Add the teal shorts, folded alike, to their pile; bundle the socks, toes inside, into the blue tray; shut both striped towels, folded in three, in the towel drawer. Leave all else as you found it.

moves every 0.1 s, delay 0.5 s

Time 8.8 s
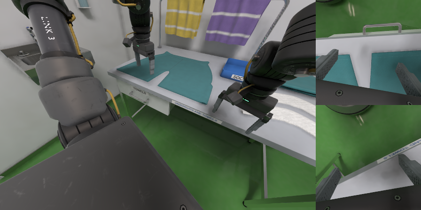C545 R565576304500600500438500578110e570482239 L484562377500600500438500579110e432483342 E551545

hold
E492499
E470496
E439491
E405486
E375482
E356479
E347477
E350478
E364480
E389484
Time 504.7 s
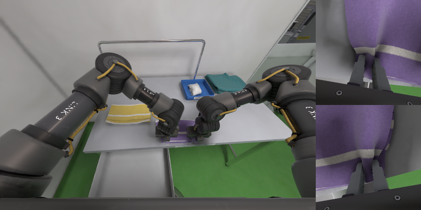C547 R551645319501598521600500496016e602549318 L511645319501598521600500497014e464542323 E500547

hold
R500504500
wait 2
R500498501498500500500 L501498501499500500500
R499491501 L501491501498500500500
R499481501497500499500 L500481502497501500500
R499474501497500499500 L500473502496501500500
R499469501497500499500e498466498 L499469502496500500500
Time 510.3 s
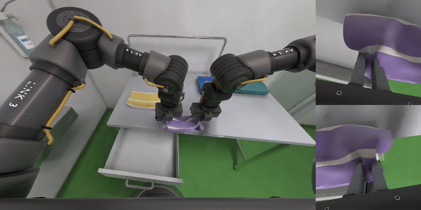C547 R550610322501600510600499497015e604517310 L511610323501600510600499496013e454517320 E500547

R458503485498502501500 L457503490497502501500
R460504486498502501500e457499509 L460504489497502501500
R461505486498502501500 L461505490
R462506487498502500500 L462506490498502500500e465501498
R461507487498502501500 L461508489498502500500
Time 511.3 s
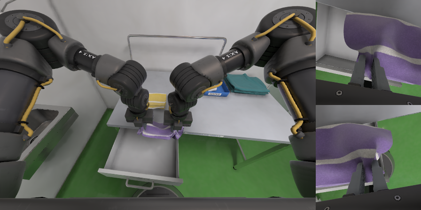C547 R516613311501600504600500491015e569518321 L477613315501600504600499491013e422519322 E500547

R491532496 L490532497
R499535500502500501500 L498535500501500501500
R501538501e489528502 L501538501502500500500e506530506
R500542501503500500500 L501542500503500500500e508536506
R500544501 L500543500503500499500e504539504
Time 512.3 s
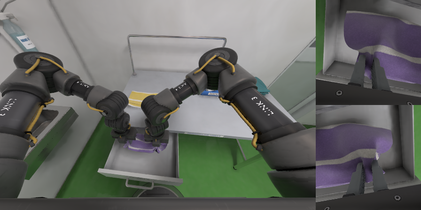C547 R498643306501600504599500489015e545542324 L460643310500600504599500489013e409545325 E500547

hold
hold
hold
hold
hold
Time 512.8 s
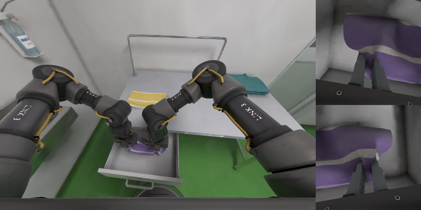C547 R498651306501600505599500489015e544549324 L460651310500600505599500489013e410552325 E500547

L500500500500501500500
hold
hold
hold
hold
R500504499501501500500 L500503500501500500500
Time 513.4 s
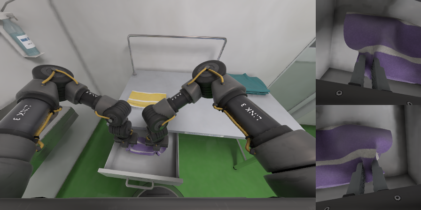C547 R498651306501600505599500489015e544549324 L460651310500600505599500489013e410552325 E500547

R500508500 L500508500
R500512499502501500500 L500513499502500500500
R500515499503500499500 L500515499503500499500
R500516498503500499500 L500515499504500499500
R500515498503500500500 L499515497503500499500
R500513495503500500500 L499514495503500500500
R500513492503500500500e493518496 L500513492503500500500
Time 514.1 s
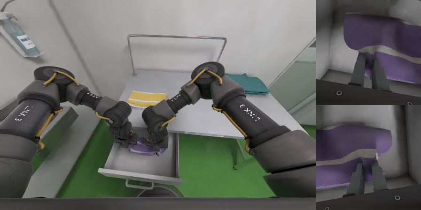C547 R498652306501600506599500488015e544550324 L460653310501600506599500488013e410553325 E500547

R499512489503500500500e494524495 L500512490503500500500
R498512488503501500500e493522495 L499512488503500500500
R498512488503500500500 L499512488503500500500
R499513489503500499500 L499512489
R499514490 L499513490502500500500
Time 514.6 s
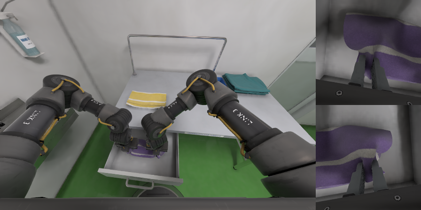C547 R498660304501599511599500488015e541556323 L459660309502599511599500488013e410560325 E500547

R500514491 L499514491
R500514492501500500500 L499514491
R499514492 L499514492501500499500
R499514492 L499515492
R499515492e501520495 L499515492
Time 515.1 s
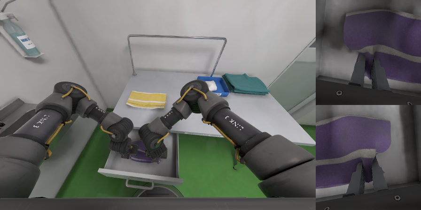C547 R497667298502599516599500488015e535567320 L459667303502599516599500488013e413569324 E500547

R499515493e505525494 L499515493e497518493
R500515495e505523494 L500515495e493521491
R500513497 L500513497e491519490
R500510498 L499509499
R500505499 L500505500
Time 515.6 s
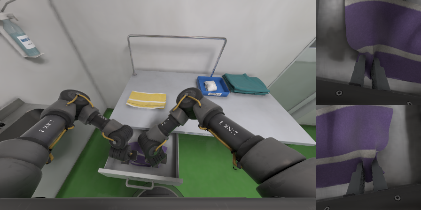C547 R497674295502599517599500488015e534574318 L458674299503598517599499488013e413577322 E500547

hold
hold
hold
hold
hold
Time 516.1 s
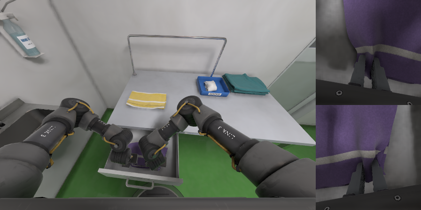C547 R497680293502599517599500488015e535581316 L458680298503598517599499488013e410584319 E500547

R500501500
L500501500
R500501500
L500501500
R500501500 L500501500
R501501500500500500510 L500501500500500500510
R502501500500500500506 L498501500500500500507
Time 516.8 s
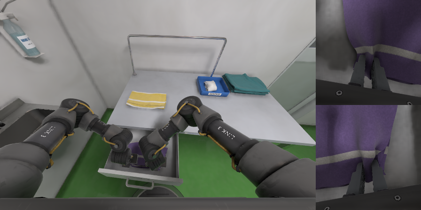C547 R497680293502599517599500488015e535581316 L458680298503598517599499488013e410584318 E500547

R504501500500500500512 L497501500500500500513
R504500500 L496500500
R504500500500500500511 L496500500500500500509
R504500500 L496500501
R504501499500500500506 L496500501500500500506
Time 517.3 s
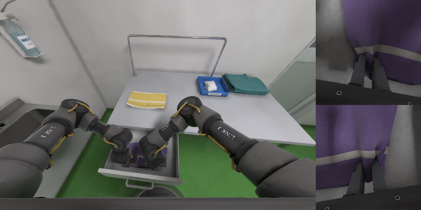C547 R497680293502599517599500488019e535581316 L458680298503598517599499488013e409585318 E500547

R504501499 L496500501
R504501499500500500506 L496500500500500500506
R504502500 L496500500
R504502500500500500506 L497500500500500500507
R504502500 L497500501
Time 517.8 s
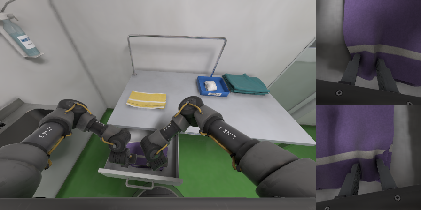C547 R499680293502599517599500488038e537582317 L456681298503598517599499488037e407585318 E500547

R504501500500500500506 L497500501500500500506
R505501500 L496500501
R504501500500500500506 L496500500500500500506
R504501500 L496500500
R504501500500500500504 L496500500500500500504
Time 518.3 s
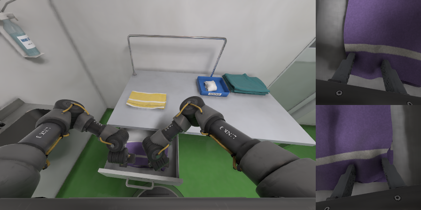C547 R501681293502599517599500488050e538582317 L454681298503598517599499488050e404584317 E500547

R504501500 L497499500
L498499500
hold
hold
hold
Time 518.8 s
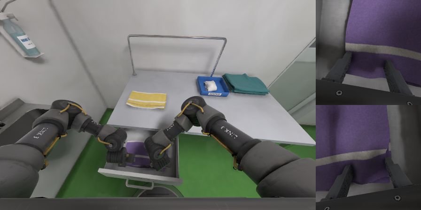C547 R502681293502599517599500488066e540582317 L452680299503598517599499488066e402584316 E500547

R501491500500500499500 L500491501
R501479500499500499500 L500481501499500501500
R500465502498500500500 L500468503497500501500
R499457505497500500500 L500461505496500501500
R500454510496500500500e504452513 L501455510496500501500
R500454515495500500500e507445512 L502454515495500501497
R500455519495500500500e514447511 L501455519495500501500
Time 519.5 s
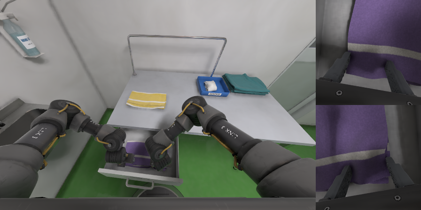C547 R503680293502599517599500488066e541582318 L452679299503599517599499488066e401583316 E500547

R500456521495500500497e519455508 L501456522495500501500
R499457524 L501457525
R498457528500500500500 L500456528500500500500
R497458532 L499457531e490458495
R497461534502500500500 L498461534502500500500e491462494
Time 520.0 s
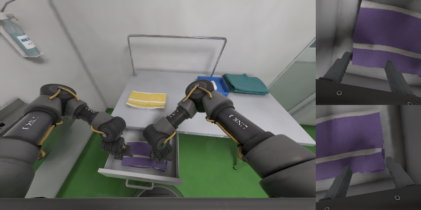C547 R503661296502599512599500488066e542563323 L452661302501599511599500488066e403566322 E500547

R497469538502500500500 L498470538502500500500e492472494
R497480540503500500500 L499480540503500500500
R497490543503500499500 L498490542503500500500
R496495546504500499500 L497496545504500499500
R496498548504500500500 L497498548504500499500
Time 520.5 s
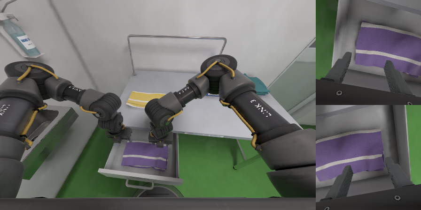C547 R503640308502600509599499488063e550543325 L452640315501600508599500488063e399544322 E500547

R497499549505500500500e497498499 L497499550505500499500
R498499552505500500500e494498499 L498499552505500500500e507500503
R497499553505500500500 L498499552505500500500e509501504
R497499552505500500500 L498499552505500500500e511502505
R498501550505500499500 L498501551505500500500e514504506
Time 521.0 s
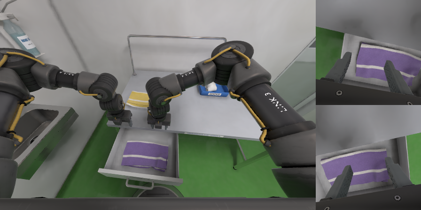C547 R501630329502599513599499488063e554535325 L451630335501599513599500488063e396537320 E500547

R498503549505500500500 L498503550505500500500e517505507
R498507548504500500500 L499507548504500500500
R499511546504500500500 L500512547504500500500
R499514544504500500500 L501515546504500499500
R499515536 L500515538
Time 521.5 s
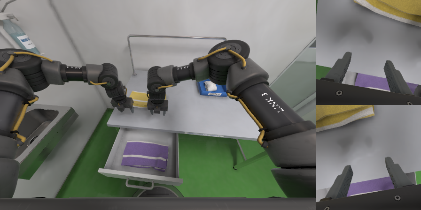C547 R500629356503598520599499488063e549535324 L451629362502598520599500488063e401538322 E500547

R499511526503500500500 L500511527502500500500
R499506513 L501506513
R500502504
L501500500
L500500500501500500500
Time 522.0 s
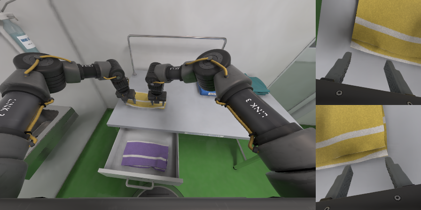C547 R500633378503597526599500488063e539544323 L450634385503597526599500488063e411544325 E500547

hold
hold
R501505501500501500500 L502504502500501500500
R503509501 L503509504
R503513502499502500500 L503513505500502500500
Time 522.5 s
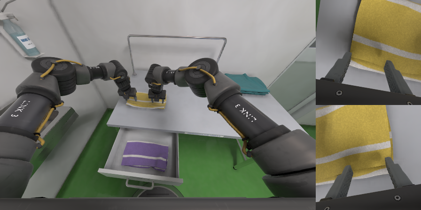C547 R500636384504596528599500488063e537546323 L451636390503596527599500488063e414546326 E500547

R503513503499502500500 L502513505500502500500
R501513502 L502512504
R501511502 L502511503
R501508500 L502508502
R501503501501501500497 L501503501501500500497
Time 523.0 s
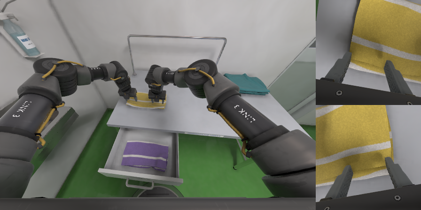C547 R500637384504596528599500487063e537548323 L451637391503596527599500487063e416547327 E500547

R501501500501501500509
R500500500500500500500
hold
R500500500
hold
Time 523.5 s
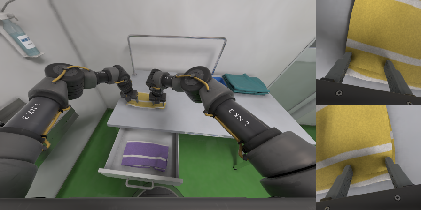C547 R501643385504596527599500486063e535553322 L452643393504596527599500485063e419551327 E500547

hold
hold
R500502501 L500502501
R501503501 L500503501
R500505501 L500504501
R500505501 L500504501
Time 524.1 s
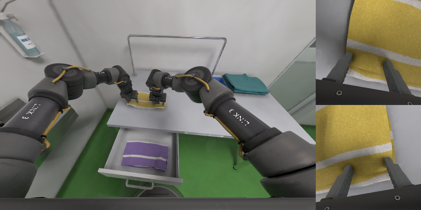C547 R501643385504596527599500485062e535553322 L452643393504596528599500485060e418551327 E500547

R500505501 L500504501
hold
L500504502
R500504502500500500495 L500505502499500500497
R500505502
R499505502500500500490 L501505501500500500492
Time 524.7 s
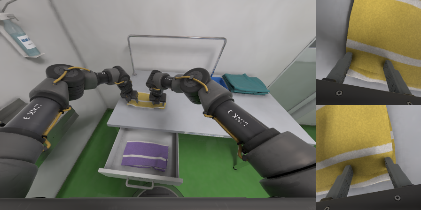C547 R502644386504596527599500485062e534554322 L452644394504596528599500485060e419552328 E500547

L501505501
R499504501500500500497 L501505501500500500496
R499505501 L502505501
R499505501499500500495 L501506501500500501495
R498505501 L502506501
R499506501500500500495 L501505500499500500496
